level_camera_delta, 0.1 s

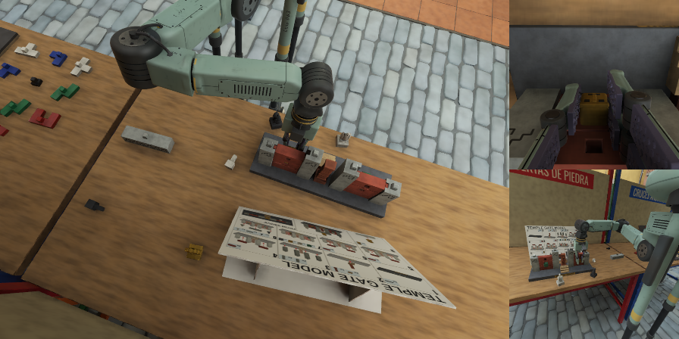R 138 682 340, -3 100 -7, 94 0 -34, 23. Base. Camera 761, 4 93 36, 100 -5 0

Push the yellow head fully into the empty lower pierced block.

R500500498500500500492 B500500500
